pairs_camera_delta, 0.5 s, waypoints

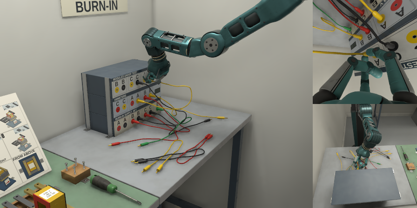R -18 -109 1434, -25 50 83, -81 -57 10, 19, tips 0 30 106, 11 6 150, -10 6 150. Base. Camera 1441, -1 -94 -34

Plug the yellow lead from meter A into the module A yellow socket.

position x=-7 y=-2 z=+5 grip=+1 thumb thumb_x=+0 thumb_y=+0 thumb_z=+1 index index_x=-21 index_y=-12 index_z=-16 middle middle_x=+21 middle_y=-12 middle_z=-16 | base forward=+0 left=+0 turn_left=+0.0
